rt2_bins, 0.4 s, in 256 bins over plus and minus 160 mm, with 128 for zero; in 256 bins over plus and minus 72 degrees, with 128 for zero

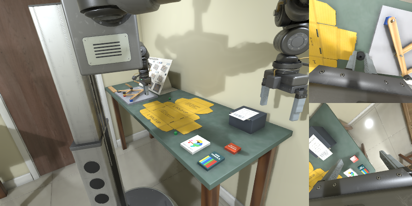R 552 -212 1000, 0 0 -100, 0 -100 0, 110. L 162 495 876, 0 0 -100, -31 95 0, 23. Base. Camera 112 -646 1261, 8 92 -38, 99 -13 -10

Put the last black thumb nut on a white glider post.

0 128 128 128 128 128 128 0 100 198 126 128 128 182 254 128 128 128
